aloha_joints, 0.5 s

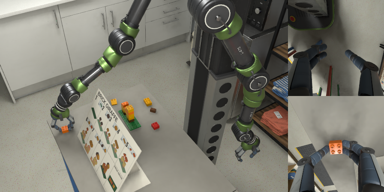R joints -10 26 37 -15 -24 -160, 628 -134 821, 0 0 -100, -100 -2 0, 30, tips 0 -24 145, 12 23 147, -12 23 147. L joints -7 -41 43 0 -43 0, -238 262 684, -2 0 -100, -99 13 2, 46, tips 0 32 145, 12 -31 147, -12 -31 147. Torso joints 814. Base. Camera 551 972 1985, -23 -70 -68, -95 33 -2
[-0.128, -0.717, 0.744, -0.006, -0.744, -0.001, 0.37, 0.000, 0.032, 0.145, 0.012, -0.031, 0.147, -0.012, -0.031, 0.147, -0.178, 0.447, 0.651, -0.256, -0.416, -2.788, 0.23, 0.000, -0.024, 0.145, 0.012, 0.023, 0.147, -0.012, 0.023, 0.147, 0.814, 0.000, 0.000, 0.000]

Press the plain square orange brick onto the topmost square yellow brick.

[-0.127, -0.717, 0.744, -0.006, -0.743, -0.001, 0.36, 0.000, 0.032, 0.145, 0.012, -0.031, 0.147, -0.012, -0.031, 0.147, -0.179, 0.416, 0.738, -0.229, -0.471, -2.818, 0.08, 0.000, 0.003, 0.133, 0.012, 0.002, 0.139, -0.012, 0.002, 0.139, 0.814, 0.000, 0.000, 0.000]
